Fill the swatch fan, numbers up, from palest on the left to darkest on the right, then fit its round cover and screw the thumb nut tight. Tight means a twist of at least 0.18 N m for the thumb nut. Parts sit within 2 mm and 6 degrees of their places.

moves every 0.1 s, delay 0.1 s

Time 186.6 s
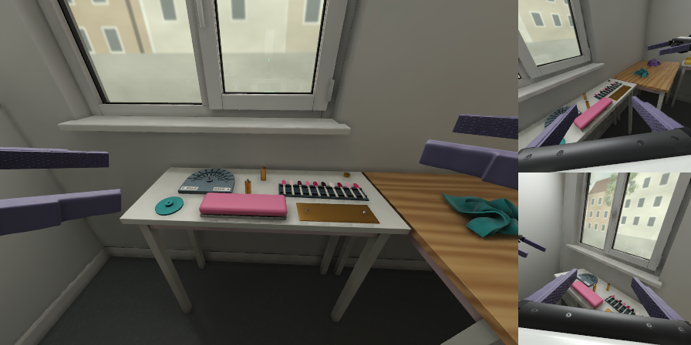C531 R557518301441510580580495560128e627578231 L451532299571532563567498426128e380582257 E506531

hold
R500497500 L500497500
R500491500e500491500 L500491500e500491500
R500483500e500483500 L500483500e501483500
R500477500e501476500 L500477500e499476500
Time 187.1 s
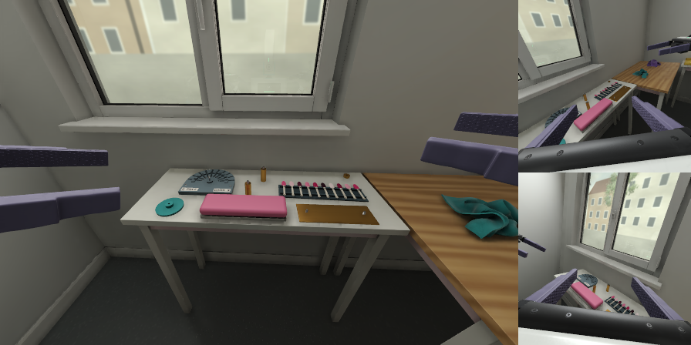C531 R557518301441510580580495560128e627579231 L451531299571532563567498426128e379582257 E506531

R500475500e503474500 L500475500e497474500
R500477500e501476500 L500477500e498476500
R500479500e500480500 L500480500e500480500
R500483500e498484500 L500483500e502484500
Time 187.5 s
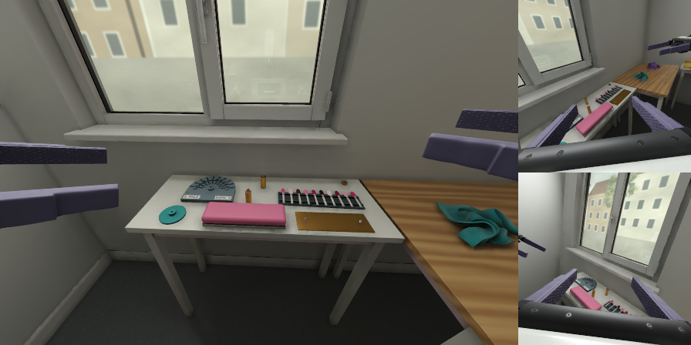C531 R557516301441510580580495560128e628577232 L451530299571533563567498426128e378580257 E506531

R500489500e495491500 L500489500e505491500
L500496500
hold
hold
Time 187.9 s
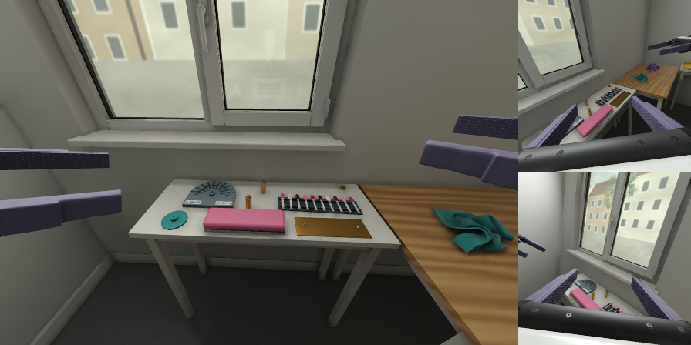C531 R557518301441510580580495560128e627579232 L451532299571533563567498426128e380582257 E506531

hold
hold
B501500502
B504500510
B509500523
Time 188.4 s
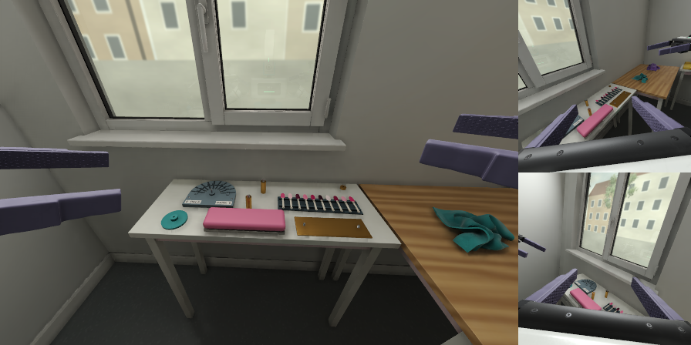C531 R557518301441510580580495560128e627578232 L451532299571532563567498426128e379581257 E506531

R499500501 B514500536
L499500501 B518501547
L499500500 B522501556
R499500501 B525502563
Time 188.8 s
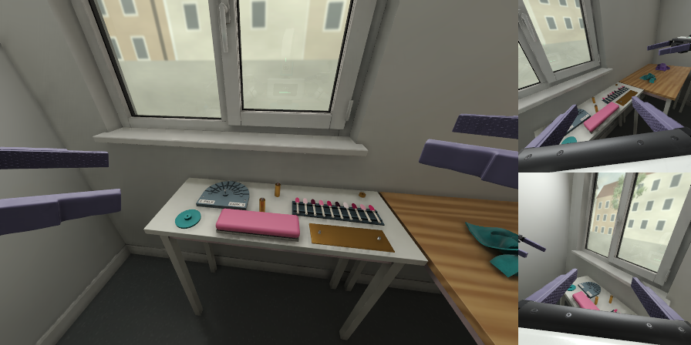C531 R557518301441510580580495560128e627578232 L450532299571533563567498426128e379581257 E506531

B528502569
B529502573
B529502575
B529502574
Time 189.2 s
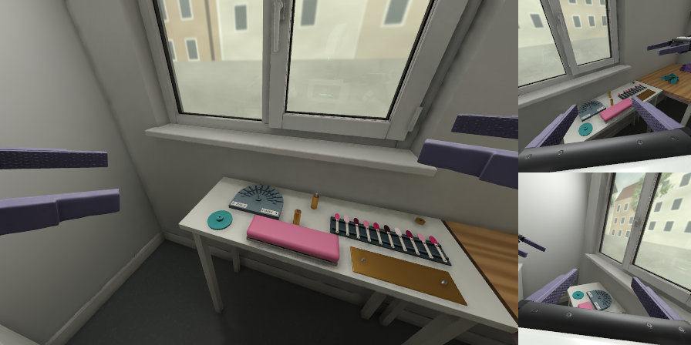C531 R557518301441510580580495560128e627578232 L450532299571532563567498426128e380582257 E506531

L499500500 B528502571
B525502566
B522501559
B519501550
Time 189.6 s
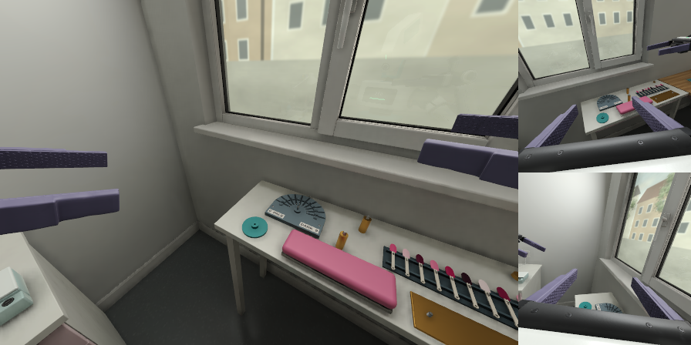C531 R557518301441510580580495560128e627578231 L450532299571533563567498426128e380582257 E506531

B516501539
R500500499 L501500500 B511500527
B506500515
R502500498 L502499499
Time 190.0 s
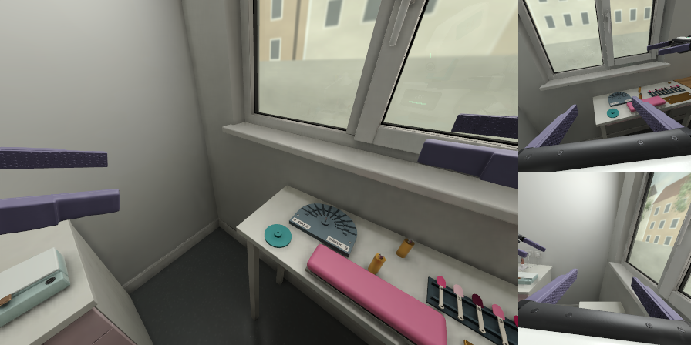C531 R557518301441510580580495560128e627578231 L450532299571532563567498426128e380582257 E506531

hold
L500500500
R500500500
hold
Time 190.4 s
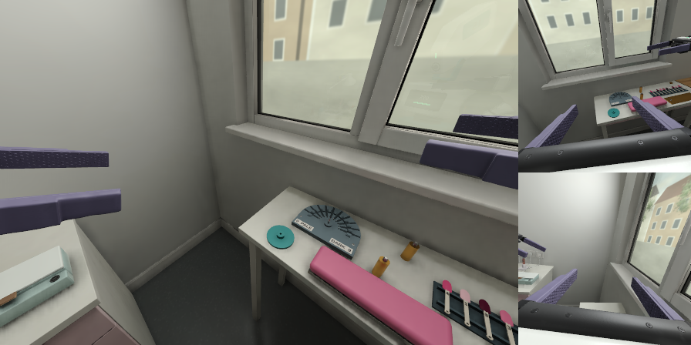C531 R557518301441510580580495560128e627579232 L451532299571532563567498426128e379581257 E506531

hold
E493502
E472508
E439518
E406528
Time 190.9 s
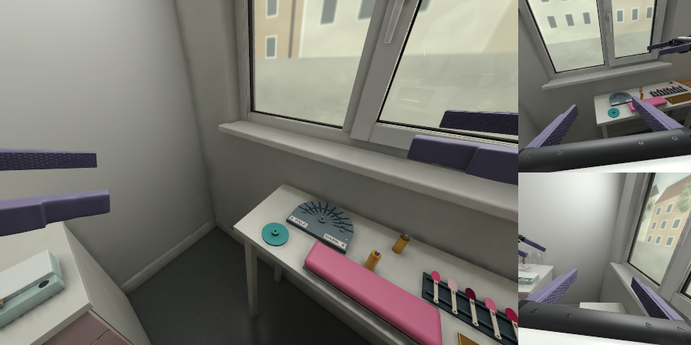C532 R552518305436510576576495565128e626578240 L446531296567532567571498430128e378581249 E503532

E383535
E376536
E386533
E412526
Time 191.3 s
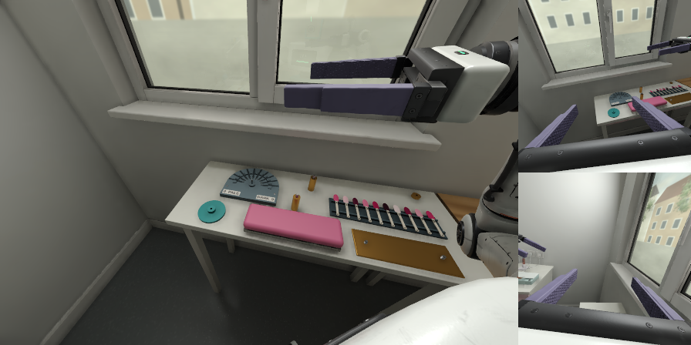C540 R509514321408510537536495593128e605575299 L420528263527532591596498472128e382578190 E475541

E447516
hold
hold
hold
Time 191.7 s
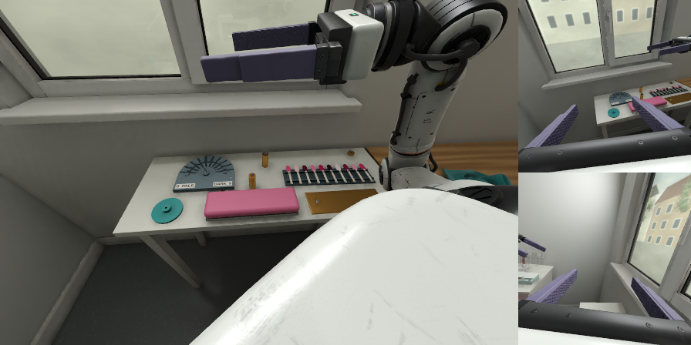C544 R487513321401510513513495599128e585573322 L414527243505532594600498496128e394576163 E461545

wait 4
R499501500
R498503500500500498500
R496505501500500496500
R494507502499500495500e504489504
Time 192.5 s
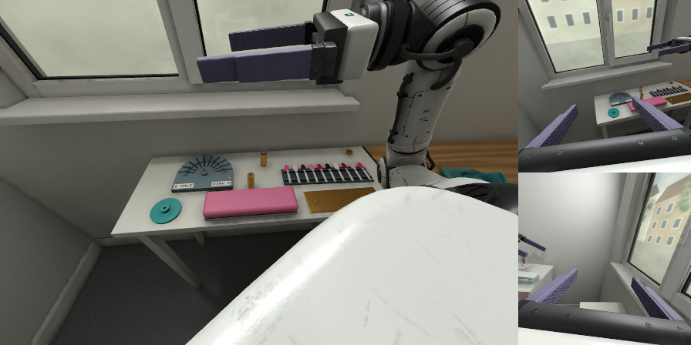C544 R486514321401511513512495599128e585573323 L414527243504532594600498496128e395576163 E460545

R493510503499501493500e502487506
R493513505499502491500e503483507
R493516507499502490500
R494519510498504489500
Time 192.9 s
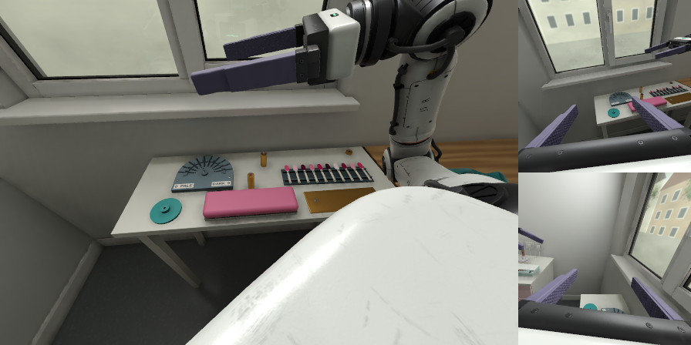C544 R483518322403522514513495599128e587566325 L414527243504532594600498496128e395576163 E460545

R497521514497506487500
R501524518497507486500
R505527523497509486500
R511528528497511486500e513474496
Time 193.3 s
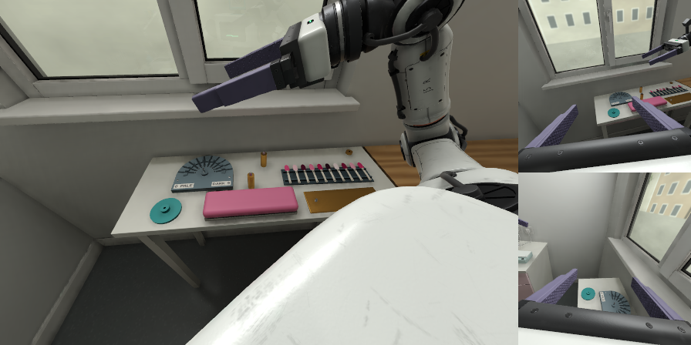C544 R482527328411541520520495598128e592554327 L414527243504532594600498496128e395576163 E460545

R518528532496514485500e518471493
R526529535495517486500e519471489
R533528538495518487500e521474486
R541528539495520487500e520477482
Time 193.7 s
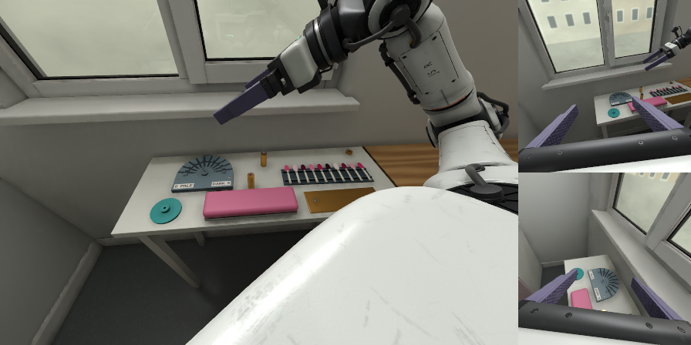C544 R489540342428560534539495592128e599542323 L414527243504532594600498496128e395576163 E460545

R549527538494522488500e521480479
R556527536493523490500e522482477
R561526533493524492500e521486475
R564523528493524493500e519493476
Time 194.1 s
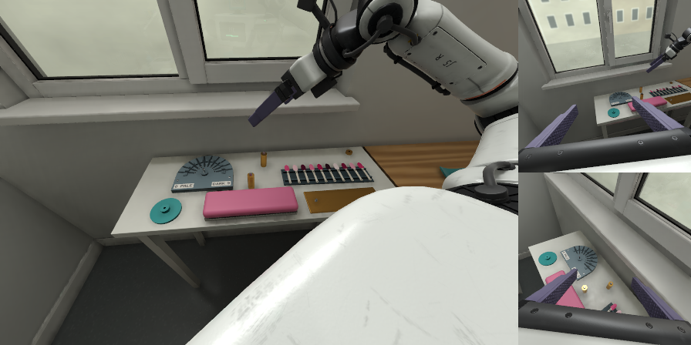C544 R510552359453575547565494575128e609532314 L414526243504532594600498496128e395576163 E460545

R566524521492523495500e518497474
R565526515492523496500e517499473
R563525509492522497500e514502475
R558525504492520497500e512502477
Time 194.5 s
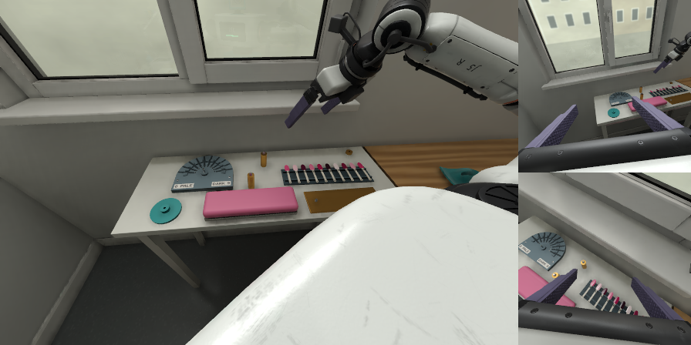C544 R538563370476583550588496548128e617530302 L414527243504532594600498496128e395576163 E460545

R552524500493518498500e510504479
R546522496494516499500e509505479
R539520494494515500500e507506483
R532518494494512500500e505505487
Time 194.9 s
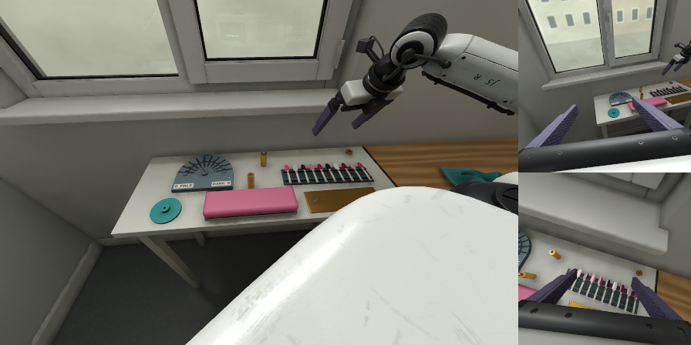C544 R562573370491589545597498522128e623532291 L414527243504532594600498496128e395576163 E460545

R524515494496509500500e504506489
R517510495497506500500e503506492
R510506497498504500500
R504503498
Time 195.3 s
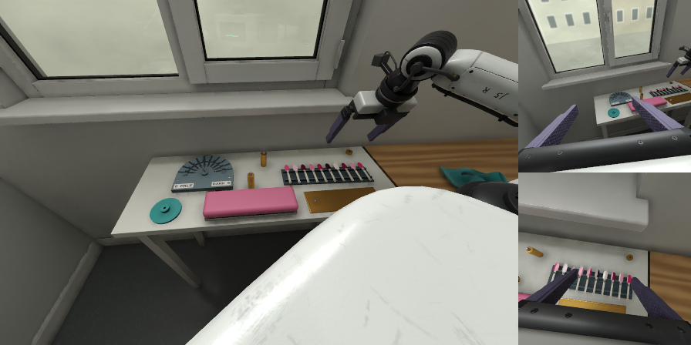C544 R573580367497592540600500508128e624535286 L414527243504532594600498496128e395576163 E460545

R501501499
hold
hold
R500503500
R500507500
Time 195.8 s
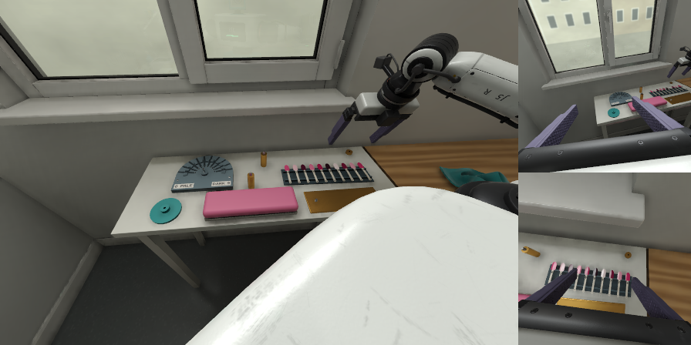C544 R574581367498592539600500506128e625535285 L414527243504532594600498496128e395576163 E460545

R500514500
R500521500500500501460
R500528500500500500460
R500531500500500500460
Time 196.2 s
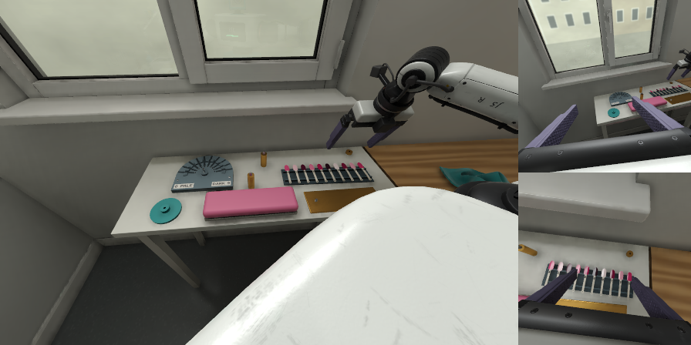C544 R575587367497592539600500506128e625534284 L414527243504532594600498496128e395576163 E460545

R500530500
R500527499e501502498
R500522499
R500516500
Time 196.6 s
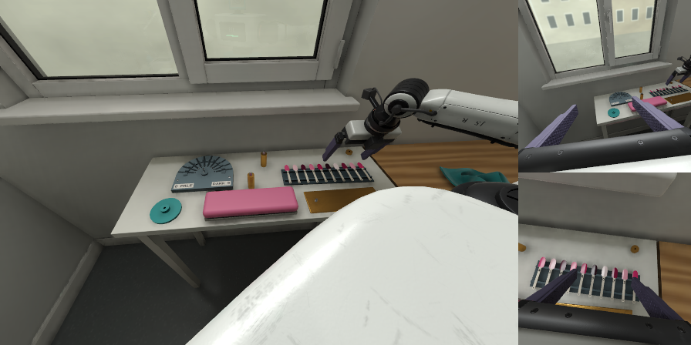C544 R575600367497592539600500506128e625533283 L414527243504532594600498496128e395576163 E460545

R500511500500500500460
R499507500500500500460
R500503500500500500460
R500501500500500500471
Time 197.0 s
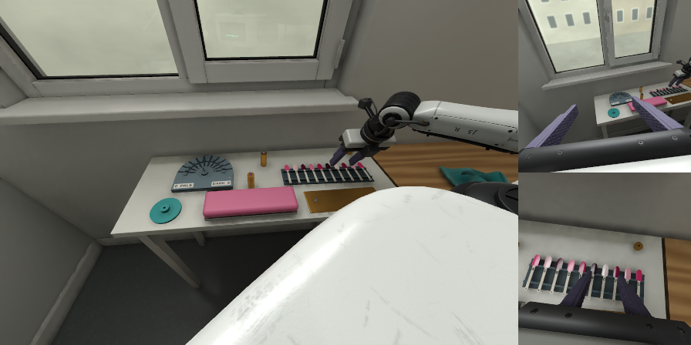C544 R574605367497592539600500506049e625533284 L414526243504532594600498496128e395576162 E460545

hold
hold
hold
R501504502
R501509503
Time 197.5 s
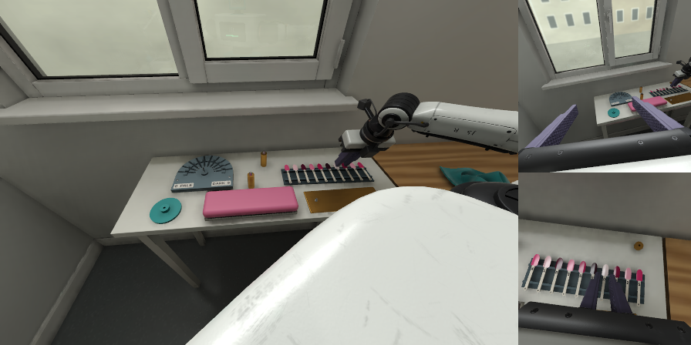C544 R574606367497592539600500506020e625533284 L414526243504532594600498496128e395576163 E460545

R501511502500501500500
R500511500
R500509500
R500508500
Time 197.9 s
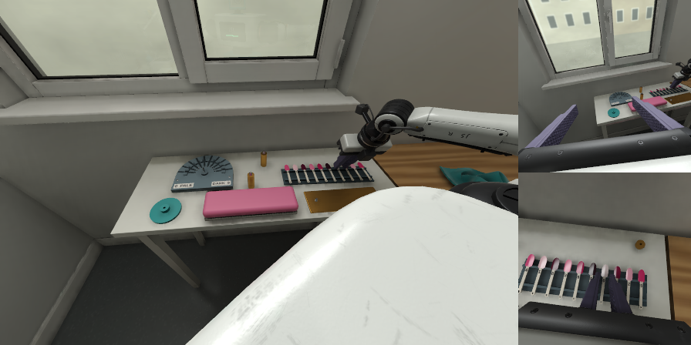C544 R575610368498592539600500505020e625533285 L414526243504532594600498496128e395576163 E460545

R500506500
R500504500
hold
hold
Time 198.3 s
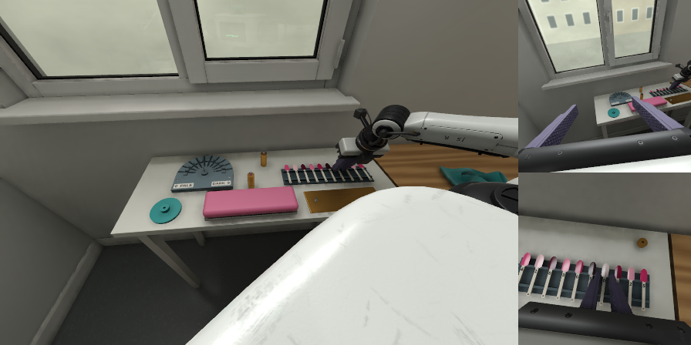C544 R575613368498592539600500505020e624533286 L414526243504532594600498496128e395576163 E460545

R500500500500500500480
hold
hold
hold
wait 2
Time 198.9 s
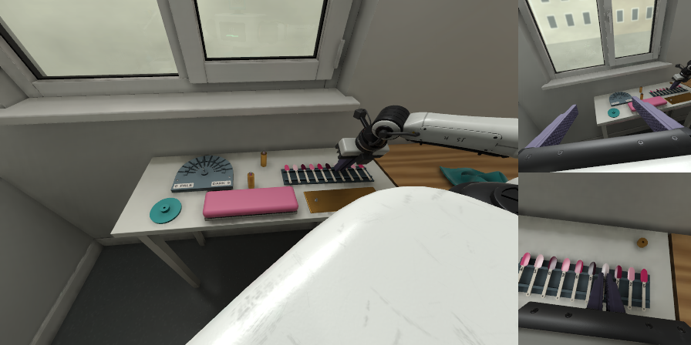C544 R575613368498592539600500505006e624533286 L414526243504532594600498496128e395576163 E460545

hold
hold
R500496500
R500490500
R500482500
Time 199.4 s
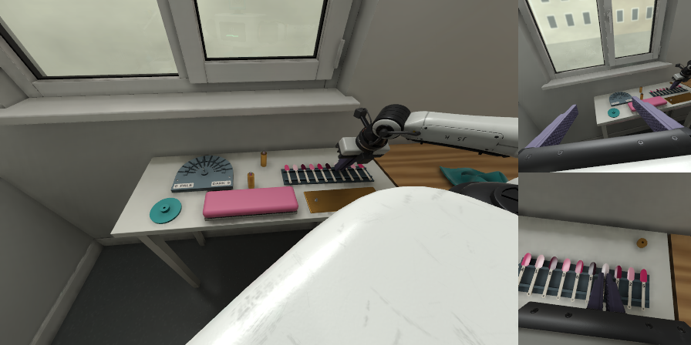C544 R575612368498592539600500505006e624533286 L414526243504532594600498496128e395576162 E460545

R498475500500499500500e502503495
R490468499500497500500e500504500
R479466499500494500500e497503509
R464474499500490500500e494502519
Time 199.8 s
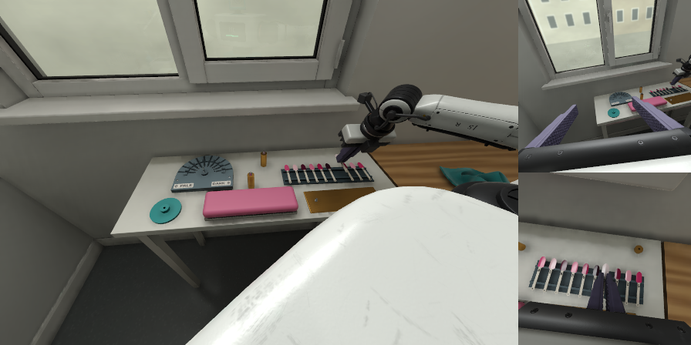C544 R572599367496592539600500509006e625534285 L414526243504532594600498496128e395576163 E460545

R452485498500487500500e490501528
R447494497500485500500e486502533
R446499497500484500500e484502534
R446500497500484500500e482503535
